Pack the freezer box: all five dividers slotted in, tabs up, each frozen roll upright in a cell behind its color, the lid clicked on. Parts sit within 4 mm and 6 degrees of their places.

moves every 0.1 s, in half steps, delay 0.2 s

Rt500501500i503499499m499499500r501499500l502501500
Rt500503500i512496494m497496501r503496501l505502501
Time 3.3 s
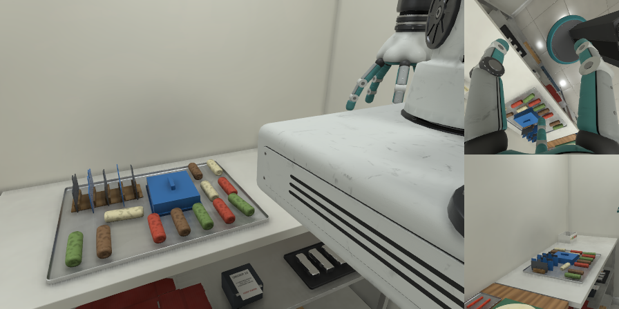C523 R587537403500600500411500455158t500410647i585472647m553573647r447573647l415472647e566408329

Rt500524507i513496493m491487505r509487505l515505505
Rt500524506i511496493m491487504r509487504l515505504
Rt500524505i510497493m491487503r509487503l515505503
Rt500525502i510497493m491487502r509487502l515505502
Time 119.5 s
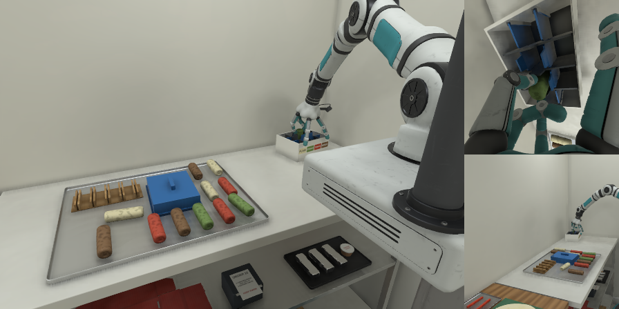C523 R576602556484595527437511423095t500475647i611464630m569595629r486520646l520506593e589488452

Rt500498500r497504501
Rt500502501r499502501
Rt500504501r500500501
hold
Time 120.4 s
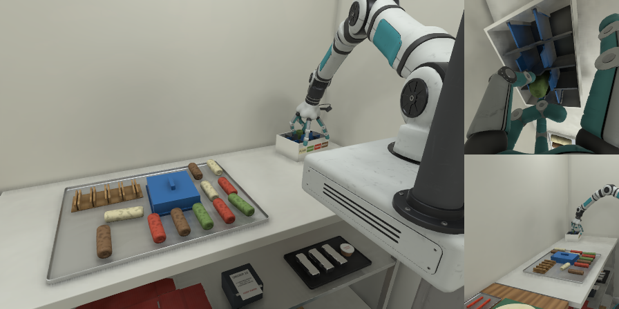C523 R576602556484595527437511423103t500469646i611464630m569595629r482525646l520506593e589488452

R498466495
R492458488500504500500
R471462474498510499500
R450474456494518498500
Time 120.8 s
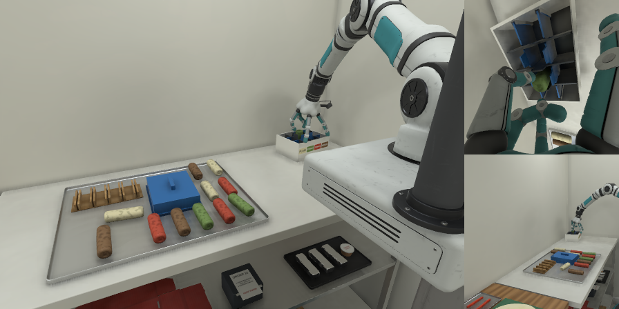C523 R575597555484595527436511424103t500469646i611464630m569595629r482525646l520506593e589486451

R426488436492526497500
R408498421491532497500
R401502416491536497500
R402502415491538497500
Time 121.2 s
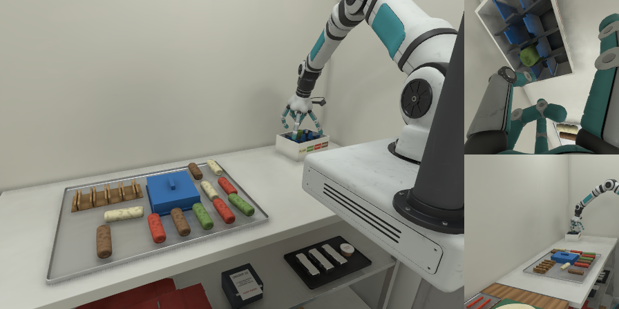C523 R562593544490596525425509434103t500469646i611464630m569595629r482525646l520506593e583477445

R402502415488536498500
R401502416487536500500
R403504417489538500500
R403504417489538500500
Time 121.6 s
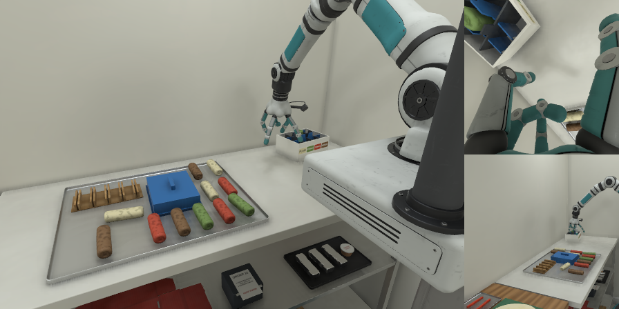C523 R540593526499598519410507457103t500469646i611464630m569595629r482525646l520506593e570471438

R403504415489536502500
R403504417489536502500
R405502418489536502500
R405504418490536505500
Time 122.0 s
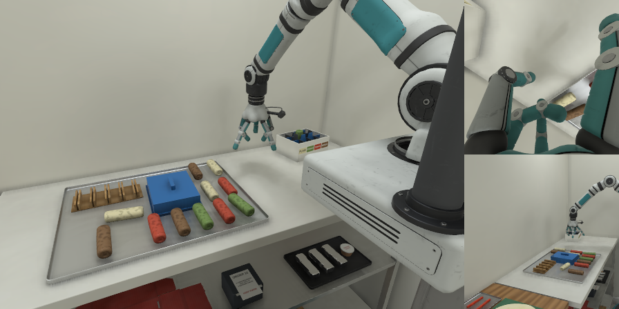C523 R518595507503599511401505484103t500469646i611464630m569595629r482525646l520506593e558469432

R406504418490538505500
R406502418489538507500
R406502420491536507500
R406504418491536507500
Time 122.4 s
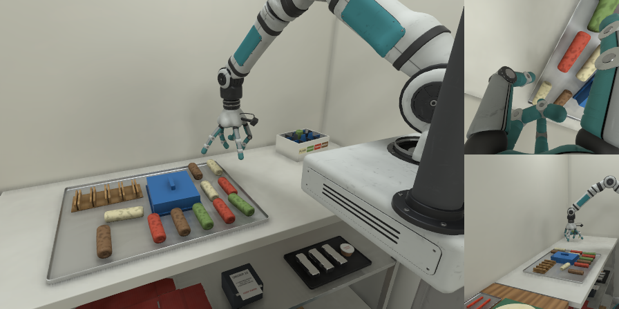C523 R499596491503600504400503508103t500469646i611464630m569595629r482525646l520506593e548471426

R406504418491536507500
R406502420491536507500
R408502419492536510500
R408502419494536511500
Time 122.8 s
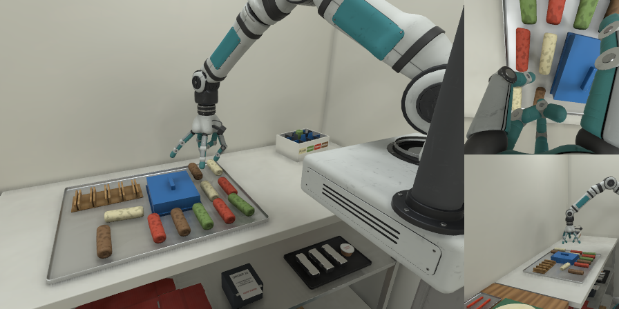C523 R474597471498600496408499539103t500469646i611464630m569595629r482525646l520506593e539473420

R408502419494536511500
R406504418494536511500
R409504417494536511500
R412506421494534511500
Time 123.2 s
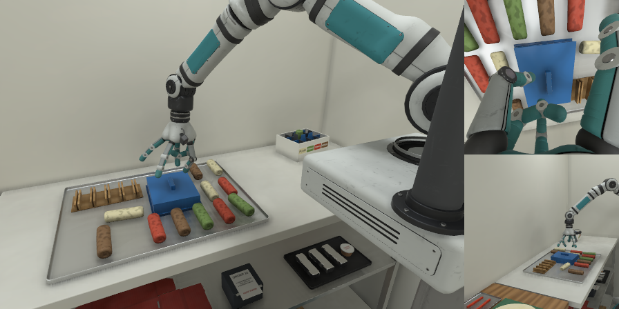C523 R452598453490599494423496563103t500469646i611464630m569595629r482525646l520506593e530477413

R421518430497528509500
R435530440497522508500
R453544455498514506500
R467554469
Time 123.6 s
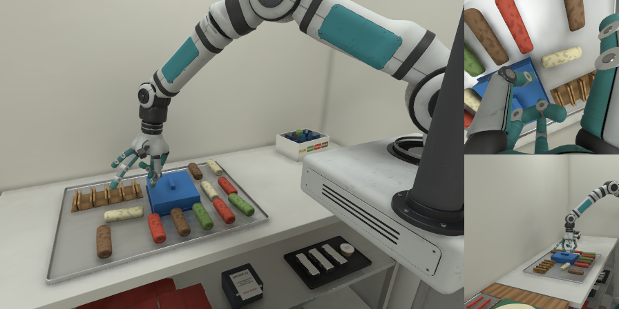C523 R433602437482598494440494580103t500469646i611464630m569595629r482525646l520506593e522482405

R480546480
R490528488
R498512495
hold
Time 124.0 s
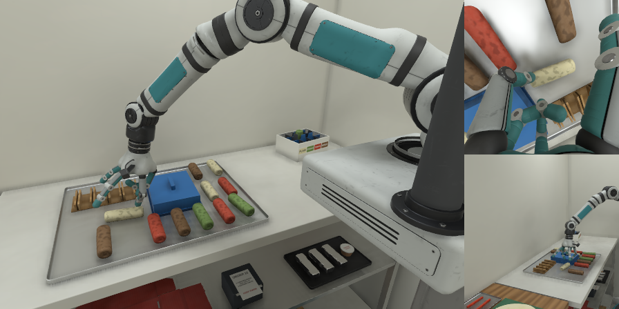C523 R425612430481598494444494583103t500469646i611464630m569595629r482525646l520506593e516492403

hold
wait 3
R504496500
R506496500
hold
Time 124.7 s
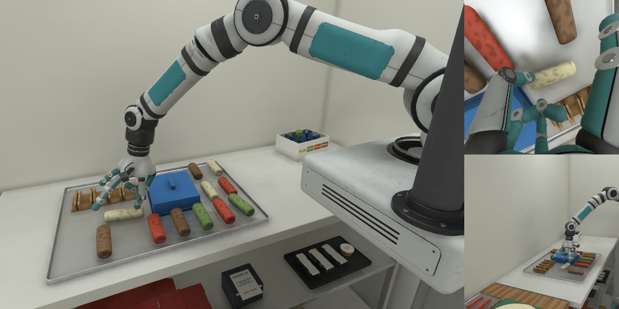C523 R425613430480598494444494582103t500469646i611464630m569595629r482525646l520506593e515493403

hold
hold
R503508499
R504520501
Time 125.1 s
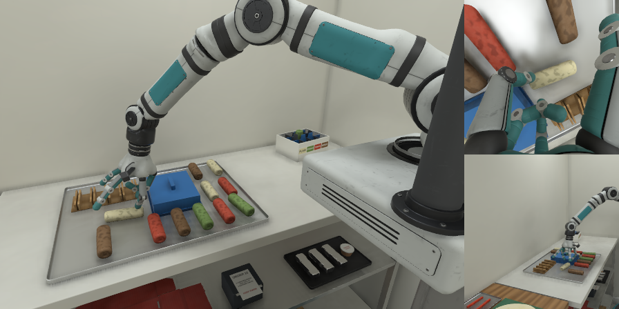C523 R425613430480598494444494582103t500469646i611464630m569595629r482525646l520506593e515493403

R506532502
R506538502
R504532500
R503520499501500503500
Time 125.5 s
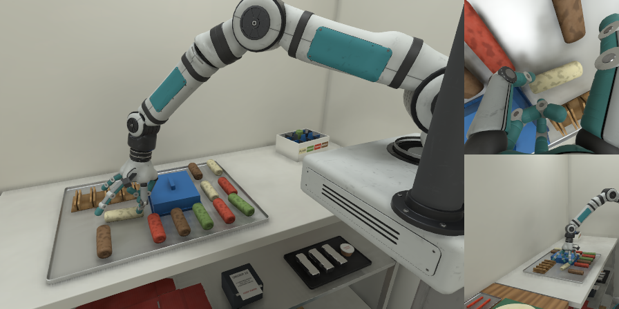C523 R426619431480598494444494582103t500469646i611464630m569595629r482525646l520506593e514496403

R503508499
hold
hold
Rt500507500r504495500
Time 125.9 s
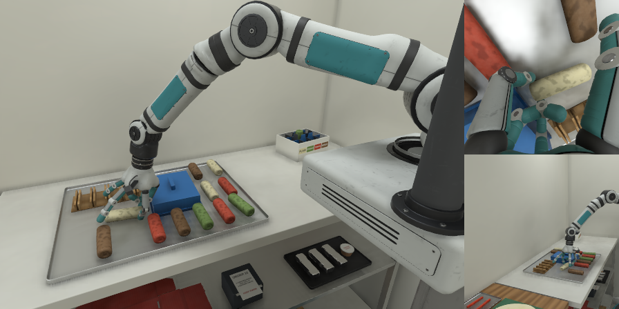C523 R426623431480598494444493582103t500469646i611464630m569595629r482525646l520506593e513499404

hold
Rt500505500
hold
Rt500502500r502497500
Rt500503500r503496500
Rt500504500r503495500
Rt500504499r503494498
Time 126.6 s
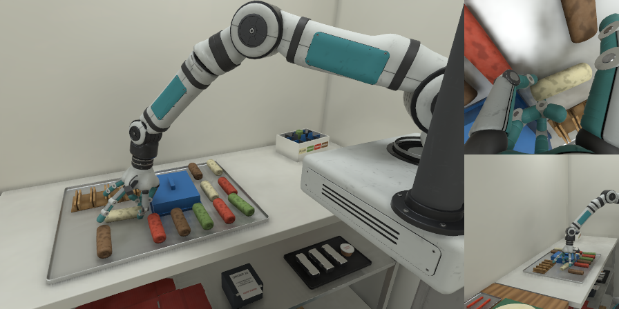C523 R426623431480598494444493582096t500475647i611464630m569595629r485521647l520506593e513499404

Rt500504498r503494497
Rt500504497r502494497
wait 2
R499486497
R497474497
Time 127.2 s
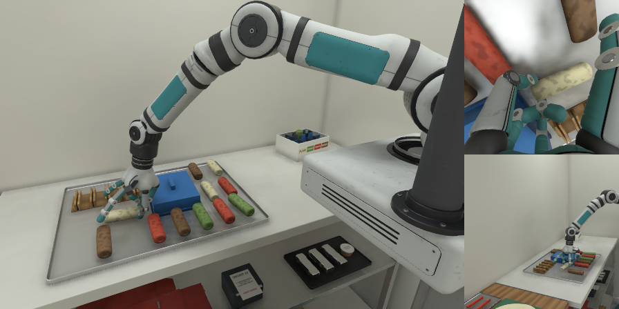C523 R426623431480598494444493582095t500476646i611464630m569595629r486520648l520506593e513499404

R491454495
R485440494
R475434493501500498500
R468438488
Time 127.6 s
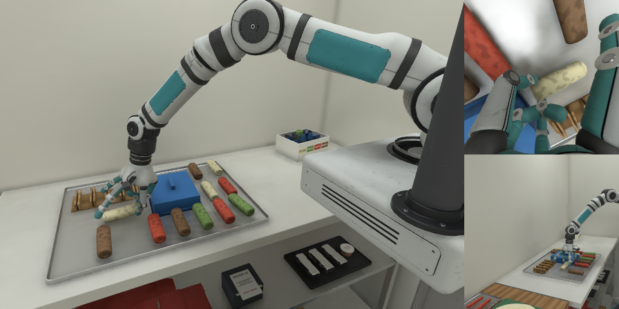C523 R425618430480598494444493582095t500475646i611464630m569595629r485520648l520506593e514496403

R461440485
R456442486
R465436491500496500500
R479426499500492500500
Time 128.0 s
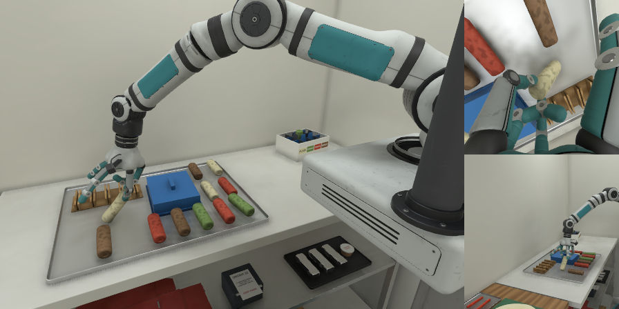C523 R417605428481598494444493582095t500475646i611464630m569595629r485520648l520506593e514494401

R502414511501486498500
R526408527501480496500
R552420545502474494500
R568442559503472492500
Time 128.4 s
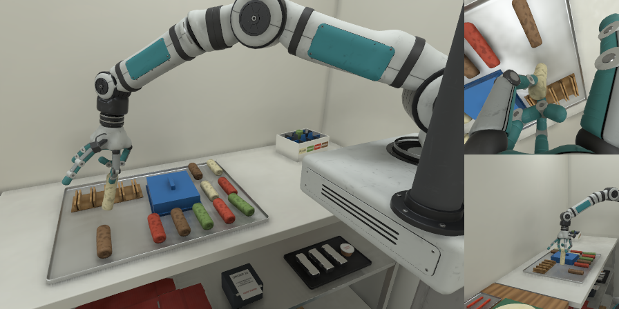C523 R412590428482598494438494579095t500475646i611464630m569595629r485520648l520506593e514493400

R582468571503470491500
R590486578505468491500
R594492582505466493500
R595492582505466493500
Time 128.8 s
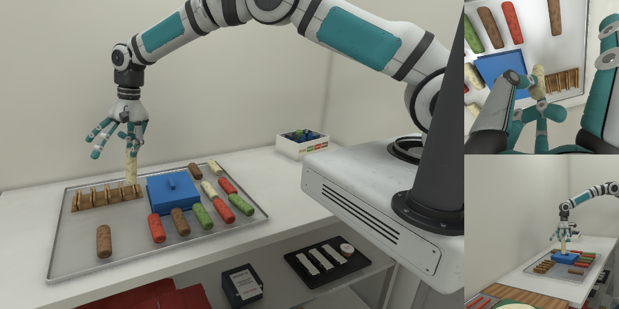C523 R423577439487599493425495566095t500475646i611464630m569595629r485520648l520506593e521483405

R597494583507468494500
R598494581507468494500
R596492580508466495500
R595492582508466495500
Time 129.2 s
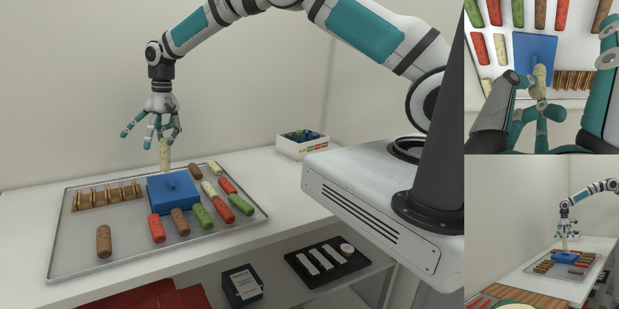C523 R447576459495600494409497542095t500475646i611464630m569595629r485520648l520506593e530475411

R595494582508468495500
R597494583508468495500
R597492583508466495500
R597492583510466497500
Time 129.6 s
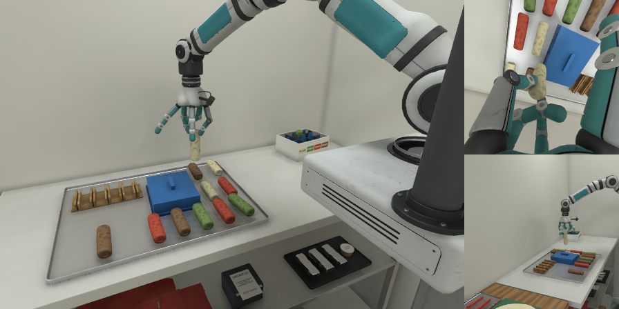C523 R468575478499600499401499517095t500475646i611464630m569595629r485520648l520506593e539471417

R598494581510468497500
R598492581510468497500
R597494583510466497500
R597494583509468499500
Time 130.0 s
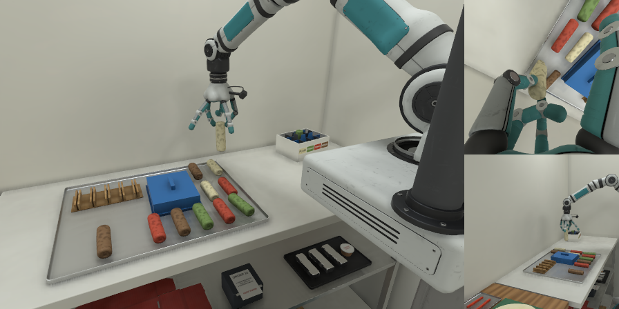C523 R489574497501600505400501491095t500475646i611464630m569595629r485520648l520506593e549467423

R597494583509468499500
R597492583511466500500
R597494583510466502500
R599494584508468501500
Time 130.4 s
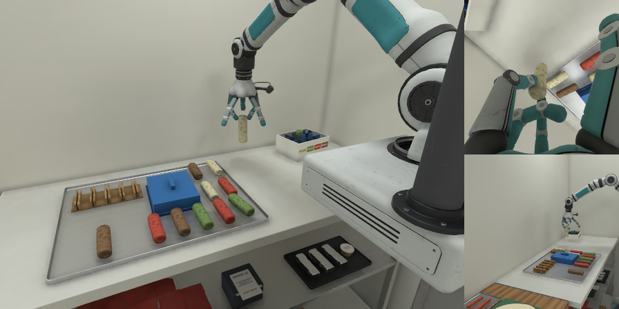C523 R511573516500599512406504467095t500475646i611464630m569595629r486520648l520506593e558467429

R599494584510468502500
R599492584510466502500
R599494584510468502500
R595496582508470503500
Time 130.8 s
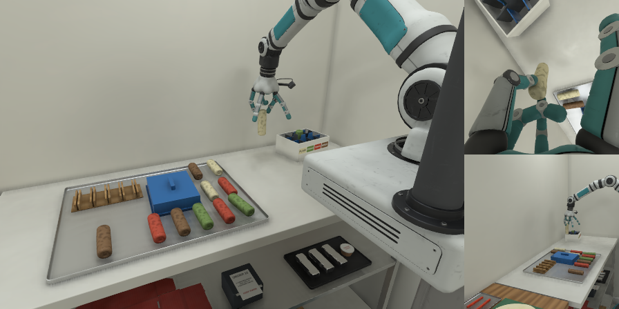C523 R532572535494598518417505444095t500475646i611464630m569595629r486520648l520506593e568469436

R584498572506474502500
R570498560506482502500
R547500539504490501500
R528500521
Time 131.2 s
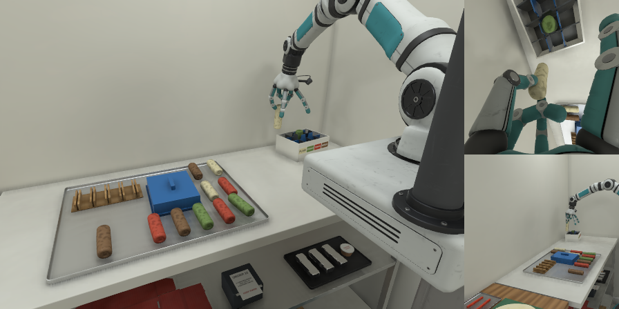C523 R552572553488597521432507427095t500475646i611464630m569595629r486520648l520506593e578478445

R512500509502500501500
hold
hold
hold
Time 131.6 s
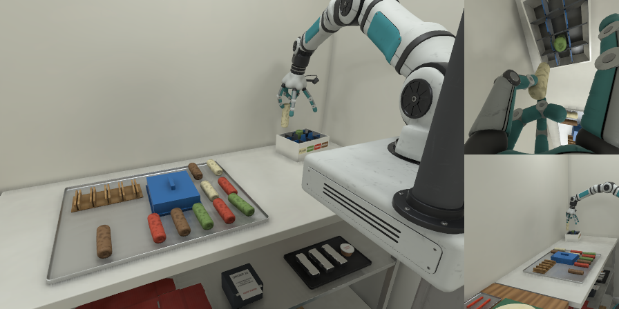C523 R560572559486597521436508424095t500475646i611464630m569595629r486520648l520506593e581483449

hold
hold
R500496496
hold
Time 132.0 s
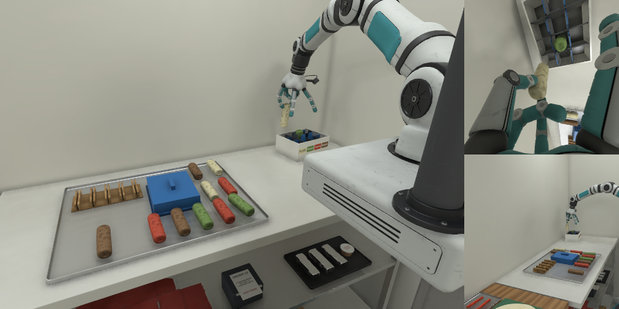C523 R560573559486597522435508424095t500475646i611464630m569595629r486520648l520506593e581483449

R499498497
hold
hold
R503498499492502497500
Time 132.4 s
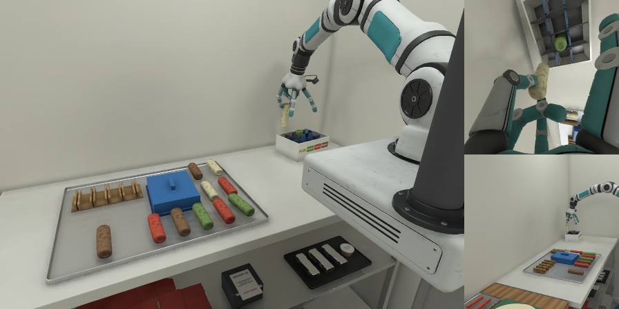C523 R559572559486597522435508424095t500475646i611464630m569595629r486520648l520506593e581482448

R502502501486502493500
R500516504484502492500
R500528504482502491500
R502540501487502495500
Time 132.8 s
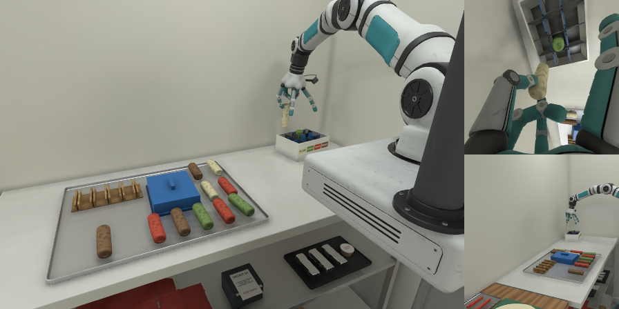C523 R559573559489598517435505424095t500475646i611464630m569595629r486520648l520506593e580487451

R501550498494502498500
R501556496
R501560496
R501562496
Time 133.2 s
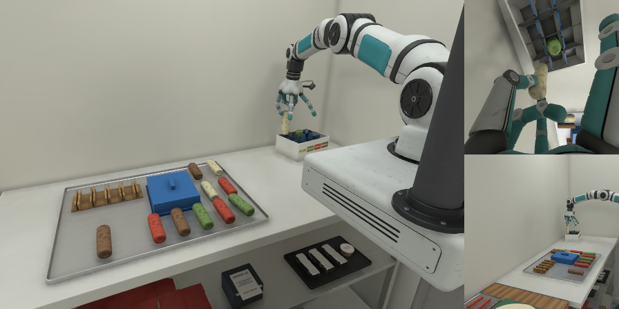C523 R560582560493600507434501425095t500475646i611464630m569595629r486520648l520506593e579501456

R501560496
R501550498
R501536498
R501522498
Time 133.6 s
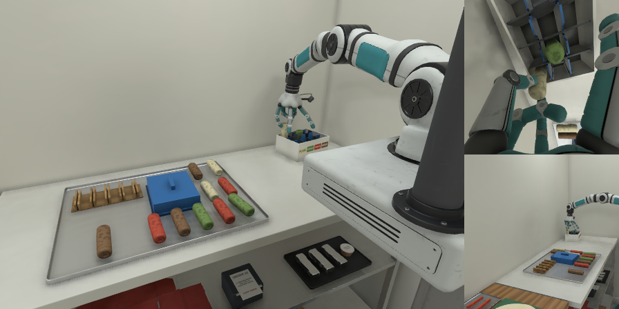C523 R560594560493600507434501425095t500475646i611464630m569595629r485520648l520506593e579508458

R501510496
hold
R501500496
R501500498
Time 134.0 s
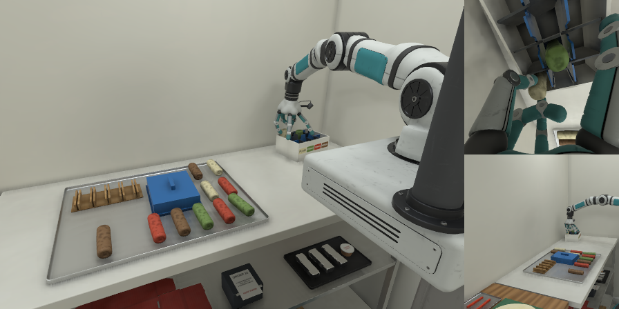C523 R559602560493600507434501425095t500476646i611464630m569595629r486520647l520506593e578511458

hold
Rt500492500r495506500
Rt500488499r496505499
Rr496505499
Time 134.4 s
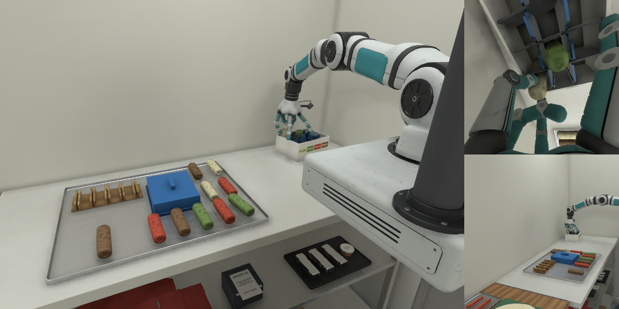C523 R560602560493600507434501425095t500476646i611464630m569595629r486520647l520506593e578511458

Rt500495500r497504500
Rt500501501r499502500
Rt500503501
hold
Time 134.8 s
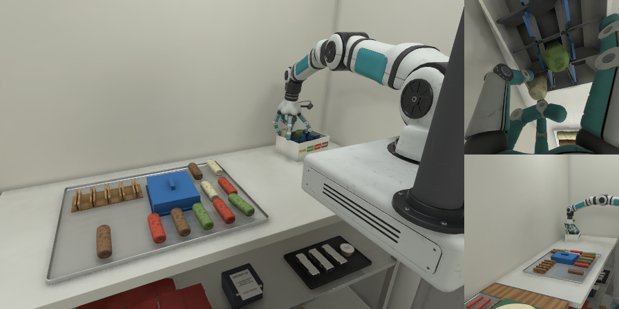C523 R559603560493600507434501425107t500464645i611464630m569595629r481525646l520506593e578511458

hold
hold
hold
hold
